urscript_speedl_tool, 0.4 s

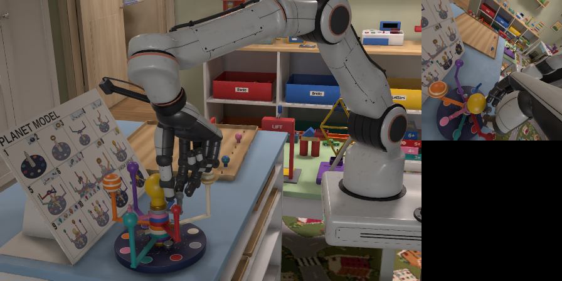R -77 442 970, -8 98 -16, 48 18 86, 31, tips 21 40 177, 34 92 178, 9 93 178, -14 56 91, -31 56 83. Base. Camera 590, -1 33 94, 100 2 0

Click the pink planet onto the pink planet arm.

speedl(in_tool([0.008, 0.017, -0.107, -0.02, -0.01, -0.02]), a=5)
rq_move(196)
set_thumb([0.000, 0.000, 0.000])
set_index([0.000, 0.000, 0.000])
set_middle([0.000, 0.000, 0.000])
set_ring([0.000, 0.003, 0.006])
set_little([0.000, 0.000, 0.000])
set_base([0.000, 0.000, 0.000])
